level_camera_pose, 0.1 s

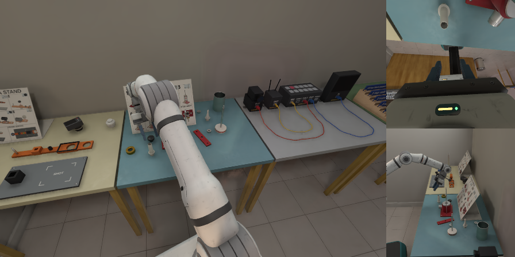R -201 597 602, 25 82 -52, 90 0 44, 46. Base. Camera 775, 0 67 74, 100 0 0
R450649401525582448590500544046 B500500500

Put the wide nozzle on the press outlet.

R447657405525582448590500544046
